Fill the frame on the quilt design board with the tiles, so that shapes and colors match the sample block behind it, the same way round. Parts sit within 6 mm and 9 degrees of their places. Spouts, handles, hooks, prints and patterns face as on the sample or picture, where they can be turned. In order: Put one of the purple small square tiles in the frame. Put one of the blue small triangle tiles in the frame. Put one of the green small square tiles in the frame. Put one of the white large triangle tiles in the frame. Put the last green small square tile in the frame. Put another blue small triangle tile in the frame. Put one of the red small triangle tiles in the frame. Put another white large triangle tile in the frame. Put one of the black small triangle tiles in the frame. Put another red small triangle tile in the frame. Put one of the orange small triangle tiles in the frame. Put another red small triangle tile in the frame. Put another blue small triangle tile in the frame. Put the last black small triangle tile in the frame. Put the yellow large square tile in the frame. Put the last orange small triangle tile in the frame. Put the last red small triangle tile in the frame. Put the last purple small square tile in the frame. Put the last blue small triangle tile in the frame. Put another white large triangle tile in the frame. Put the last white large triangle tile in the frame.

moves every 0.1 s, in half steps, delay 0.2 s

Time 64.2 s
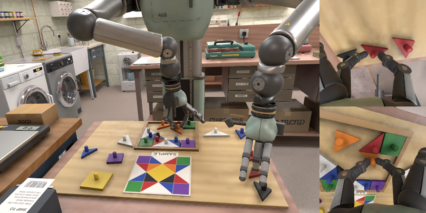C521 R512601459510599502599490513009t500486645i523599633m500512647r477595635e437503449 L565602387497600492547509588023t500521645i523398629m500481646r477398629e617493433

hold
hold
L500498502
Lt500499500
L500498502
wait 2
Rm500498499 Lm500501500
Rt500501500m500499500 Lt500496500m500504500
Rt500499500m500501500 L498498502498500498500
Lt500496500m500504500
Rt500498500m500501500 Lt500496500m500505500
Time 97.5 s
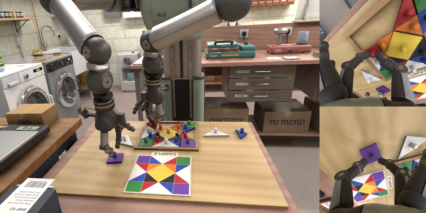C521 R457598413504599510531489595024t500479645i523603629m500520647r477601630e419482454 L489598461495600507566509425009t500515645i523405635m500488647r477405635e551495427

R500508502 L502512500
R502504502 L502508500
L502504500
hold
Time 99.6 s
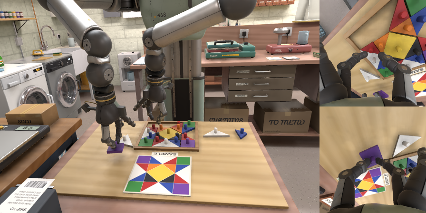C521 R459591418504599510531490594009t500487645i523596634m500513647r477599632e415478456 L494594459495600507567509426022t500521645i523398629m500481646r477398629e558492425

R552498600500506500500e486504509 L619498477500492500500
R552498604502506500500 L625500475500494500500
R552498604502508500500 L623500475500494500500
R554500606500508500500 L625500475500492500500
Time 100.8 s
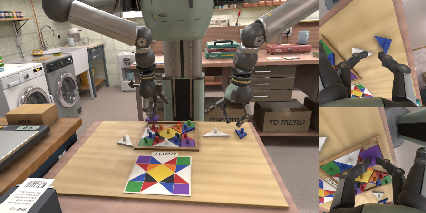C521 R487592472505599509544490589009t500487645i523596635m500513647r477598633e419488454 L569595444492599507577510438022t500521645i523398629m500481646r477397629e637484446

L508504500
hold
hold
L500498502
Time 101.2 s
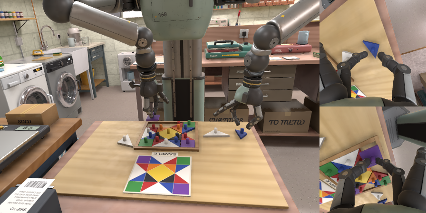C521 R487592472505599509544490589009t500487645i523596635m500513647r477598633e419488454 L573597443493599507578510438022t500521645i523398629m500481646r477397629e640485449

R500500502
R498510500 L498502502
R496520500 L496508504
R496526500 L496514504
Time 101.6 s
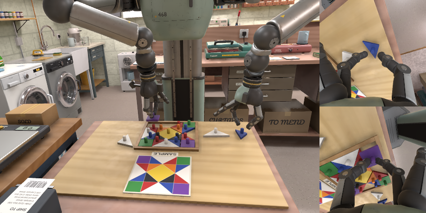C521 R487593472505599509544490589009t500487645i523596635m500513647r477598633e419488454 L573597443493599507578510438022t500521645i523398629m500481646r477397629e640485449

R498526502 L498518502
R498522502 L500516502
R498516502 L500512502
R498512502 L498508502
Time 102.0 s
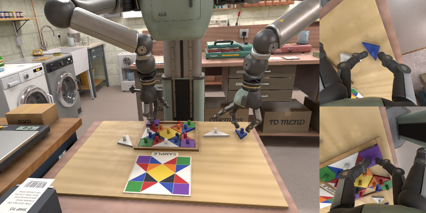C521 R487599472505599509544489589009t500487645i523596635m500513647r477598633e419493454 L573601443493600507578510438022t500521645i523398629m500481646r477397629e639487448

R498510502 L498504502
hold
hold
hold
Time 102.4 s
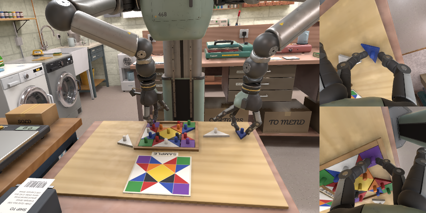C521 R486601472505599509544490589009t500487645i523596635m500513647r477598633e419494455 L573602443493599507578510438022t500521645i523398629m500481646r477397629e638488448

hold
hold
R496500502 L496498502
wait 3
Rt500501499m500497499 Lt500496500m500503500
Rt500499500m500499500 L498498502498498500500t500495500m500505500
Rm500501500 Lt500495500
Rt500499500 Lt500495500m500505500
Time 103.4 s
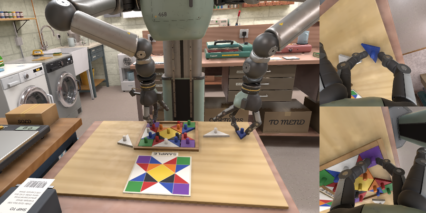C521 R486601472505599509544489589009t500487645i523596635m500513647r477598633e419494455 L573602443493600507578510438020t500520645i523398629m500482646r477397629e638488448

Rt500499500m500501500 Lt500495500m500505500
Rt500498500m500501500 L500496502t500495500m500505500
R498498502t500493500m500505499 L500488502t500499500m500501500
R500494502t500491500i500503497m500506499r500502498 L498476502502502498500t500498499i500502502m500503498r500502502
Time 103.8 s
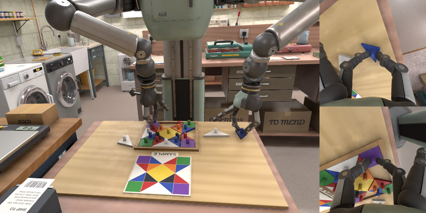C521 R486601472505599509544490589011t500486645i523596635m500515647r477598633e419494455 L573602443493600506578510439010t500515645i523398629m500487647r477397629e638488448

R500486502i500505496m500504500r500503497e500486496 L496462502i500504504m500504498r500505504
R498478502t500497500i500506495m500502500r500504497e500480496 L494456502500504500500t500496498i500505505m500506498r500506505
R498470502500498500500e498474496 L480464509500518500500t500496499i500503503m500505499
R496466498500496500500t500501500 L461478516500536500500
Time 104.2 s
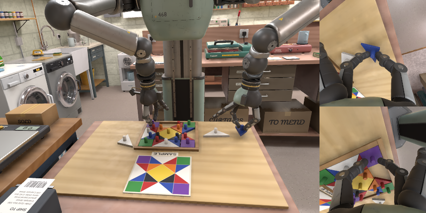C521 R486599472505599509544490589024t500478645i523599632m500520647r477598633e419492454 L572596443493600507578510438009t500514645i523399631m500487646r477400632e639485448

R485472485500486500500r500502498 L435490521500560500500r500502502e427494437
R471484467500474500500 L417498525500576500500e399500424
R452492444500456500500i500501499r500501499 L405498530500588498500e377502419
R437498424500442500500m500499500 L401498534500590498500r500499499e365502427
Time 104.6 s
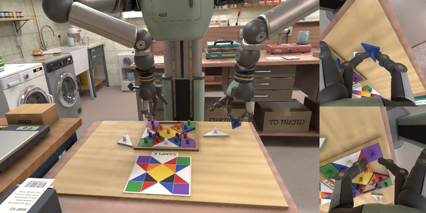C521 R484593469504599510537490592024t500479645i523602630m500520647r477602630e417486455 L562592446496599509553510416009t500514645i523403634m500487647r477403634e626484437

R433498417500434500500 L401498534502590500500
R433502419500434500500 L405500534502590500500
R441506426500440500500 L407500534500590500500r500501500
R449508434500448500500e496496502 L405498534500590502500
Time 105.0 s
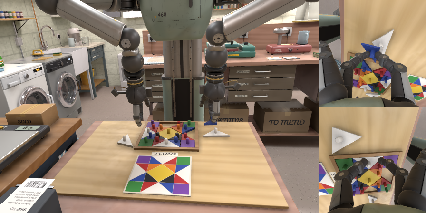C521 R471593453500599511495489599023t500479645i523602630m500519647r477602629e412479458 L541592452503599511489511401009t500514645i523403634m500487647r477403634e595485424

R466508457500464500500e496510502 L405498534500590502500e362492495
R483506481498482500500e496516504 L407498534500588500500e362490507
R496504494498492500500 L405498534500590500500e367490519
L409500534500588502500e377490529
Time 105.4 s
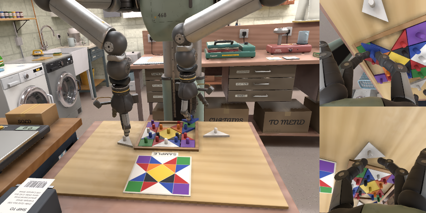C521 R462595441497599511464489592023t500479645i523602630m500519647r477602629e411479459 L520592458509599507429512431009t500514645i523403634m500487647r477405635e564484423

R502498502 L419502531500580502500e391492534
L431504525500568502500
L455504516500546500500
L480504509500524500500
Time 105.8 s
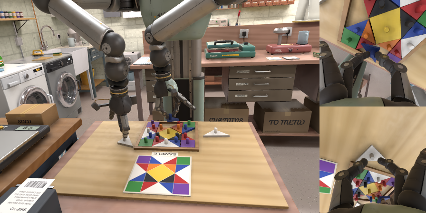C521 R461595440497599510462489592023t500479645i523602630m500519647r477602629e411479459 L503592464513599502403513479009t500514645i523403634m500487647r477405635e545483428

L494502504
hold
hold
hold
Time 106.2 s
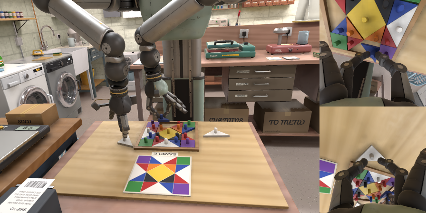C521 R461595440497599510462489592023t500479645i523602630m500519647r477602629e411479459 L496593466513599500401513502009t500514645i523403634m500487647r477405635e537482431

hold
hold
R504498502 L504500502
L506500500
hold
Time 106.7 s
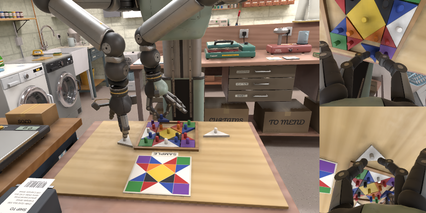C521 R461595440497599510462489592023t500479645i523602630m500519647r477602629e411479459 L496593466513599500401513501009t500514645i523403634m500487647r477405635e537482431

hold
L502498502
hold
R502500502 L502504502
R504506502 L500514504500498500500
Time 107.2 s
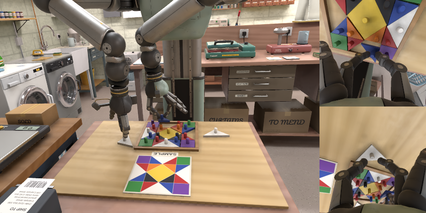C521 R461595440497599510462489592023t500479645i523602630m500519647r477602629e411479459 L497593466513599500401513501009t500514645i523403634m500487647r477405635e537482431

R504512502500502502500 L500522504
R502516502 L502524502
R502516502 L502522502
R502514502 L502520502
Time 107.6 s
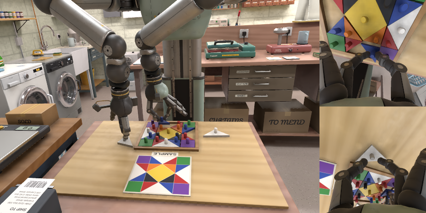C521 R461598440496599510463489592023t500479645i523602630m500519647r477602629e412481458 L497598466513599500401513500009t500514645i523403634m500487647r477405635e537485432

R502510502 L500514502
R502506502 L500510502e504520500
R502502502 L500506500e508518498
hold
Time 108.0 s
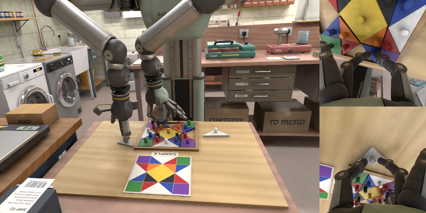C521 R461600440496599510463489592023t500479645i523602630m500519647r477602629e412483458 L496601466513599500401513501009t500514645i523403634m500487647r477405635e536488432

R502498500
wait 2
Rt500504500m500496500 L502500502t500499499m500503499
R502498502498500502500t500506500m500495500 Lt500501500i500499500m500501500
Rm500495500 Lm500499500
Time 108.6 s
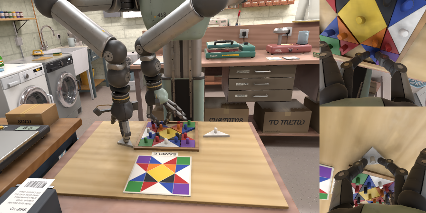C521 R461601440496599510463489592022t500479645i523602630m500519647r477602629e412483458 L496602466513599500401513500009t500513645i523403634m500487647r477405635e537490432

Rt500506500m500495500 Lt500501500m500499500
Rt500506500m500495500 Lt500502500i500500501m500499500
Rt500506500m500495500 Li500499500m500499500
Rt500502499i500501499m500496499r500499500 L502496502t500507500i500501501m500495499
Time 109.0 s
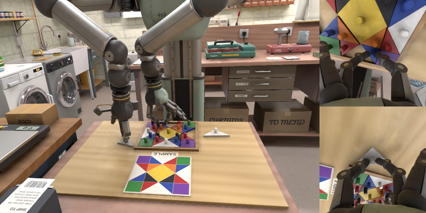C521 R461601440495599509463490592011t500485645i523602630m500513647r477602629e413483457 L496602466513599500401513500011t500514645i523403634m500486647r477405635e537490432

Ri500499501m500496498r500497503 L502492502t500509500i500498498m500494499r500496497
Ri500498501r500495504 L502486502t500509500i500496497m500496499r500495496
R502498502i500498502 L502480502t500503500i500495496r500495496
R502486502r500496503 L504470500r500496497
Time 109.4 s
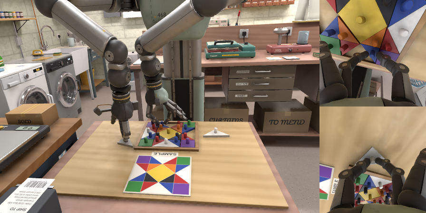C521 R461601440495599509463489592009t500486645i523601631m500512647r477601630e413483457 L496601466513599500401513500021t500520645i523402633m500481647r477403633e537489432

R502474502502500498500i500496503r500497502 L508466498500498500500i500498498r500497498
R502462502502498498500i500499501 L524472493500490500500t500499500
R506458504500496500500 L545482484500482500500
R523464515500486500500t500503499i500499500 L575492471498470502500i500497497
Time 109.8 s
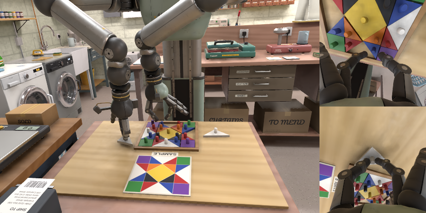C521 R461597441496599510463489592009t500485645i523597634m500512647r477596634e411480458 L497595466513599500401513499023t500522645i523399631m500481646r477398629e540485430

R541478526500472500500i500499500 L599498462498462502500
R566488543500454500500 L610500458500456500500
R584494559500440500500i500499501 L612500458500454500500
R593498566500434502500 L610500458500456500500
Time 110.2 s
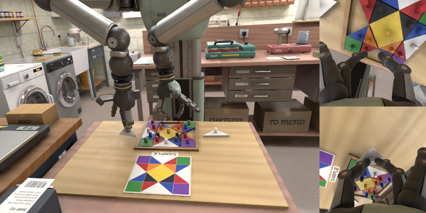C521 R467591444495599509449490585009t500486645i523596634m500512647r477595635e416478455 L514593459512599502404512475023t500521645i523400631m500481646r477398629e561484423

R595500568500432500500e602504454 L610500458500456500500e632488501
R595500570500430500500 L601504462500460500500e622486509
R593500568500432500500 L583508469498466500500
R584502561500438500500 L553510480498478500500
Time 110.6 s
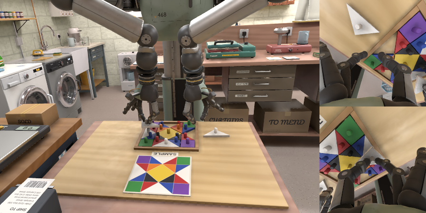C521 R487591458491599506414489551009t500486645i523596635m500512647r477595635e437478446 L538594450510599506417512445023t500521645i523400631m500481646r477398629e590482423

R568504551500448498500 L528508491500490500500
R543506534500466498500
R521506519500482500500 L498500500
R506502508500494500500
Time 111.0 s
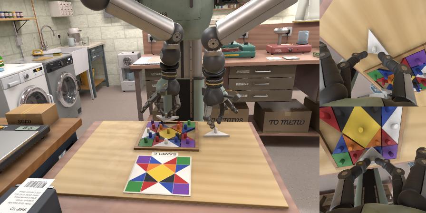C521 R504592470490599501401489510009t500486645i523595635m500512647r477595635e457481443 L549596446509599507426511434023t500521645i523400631m500481646r477398629e600482425

hold
hold
L500498502500498500500
hold
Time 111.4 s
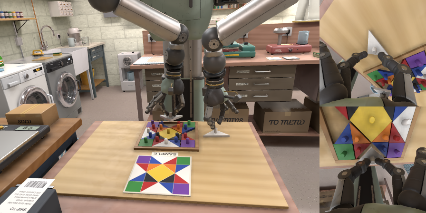C521 R505592471489599501401489505009t500486645i523595635m500512647r477595635e459482443 L549596446509599507426511434023t500521645i523400631m500481646r477398629e600482425

hold
hold
R496500502 L496498502
L494498502
R496500502
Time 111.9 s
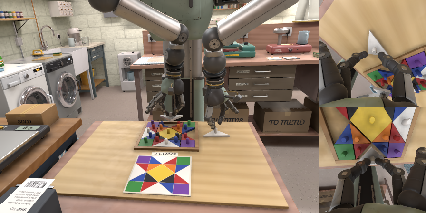C521 R505592471489599501401489505009t500486645i523595635m500512647r477595635e458482443 L549596446509599507426511434023t500521645i523400631m500481646r477398629e600482425

hold
hold
hold
R498508502500502500500 L500504502
R498520502500506500500 L500510502
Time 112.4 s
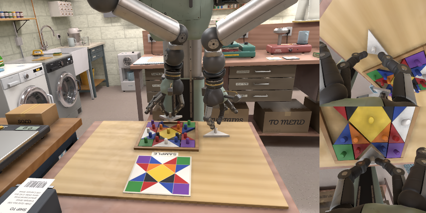C521 R505593471489599501401489505009t500486645i523595635m500512647r477595635e458482443 L548596446509599507426511434023t500521645i523400631m500481646r477398629e599482425

R498524502 L498516502
R498522502 L498518502500502498500
R498518502 L500516502
R500514502 L500512502
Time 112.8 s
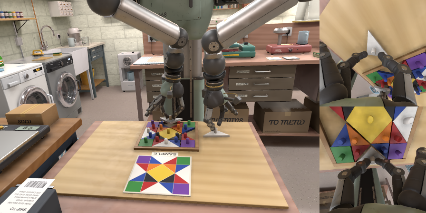C521 R505596471489599501401489508009t500486645i523595635m500512647r477595635e458485443 L548598446509599507426511434023t500521645i523400631m500481646r477398629e599484425

R500514502 L498508504
R498512502 L498504504
R498508502 L500502502
hold
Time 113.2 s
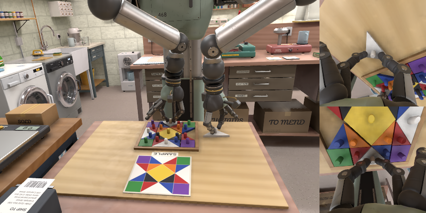C521 R505600471489599501401489508009t500486645i523595635m500512647r477595635e459488443 L548601446510599507426512434023t500521645i523400631m500481646r477398629e598486424

hold
hold
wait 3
Rt500501499m500498499 L498500502500500502500t500497500i500498498m500503500
Rt500501500m500499500 Lt500495500m500504500
